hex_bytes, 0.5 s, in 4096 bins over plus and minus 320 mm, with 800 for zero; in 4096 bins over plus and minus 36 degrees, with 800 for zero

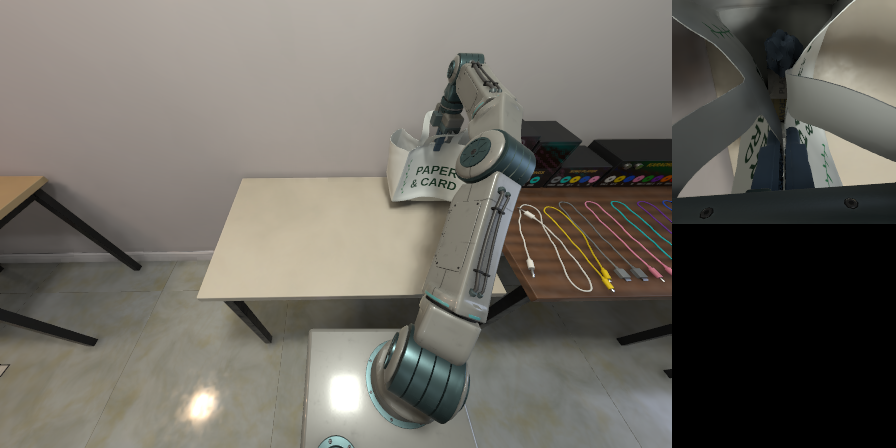R 340 422 694, 0 100 0, 2 0 -100, 2. Base. Head 0 50. Camera 1370, 0 77 64, 100 0 0

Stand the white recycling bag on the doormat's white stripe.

821A1D6938007FCB07FFF800800800800800
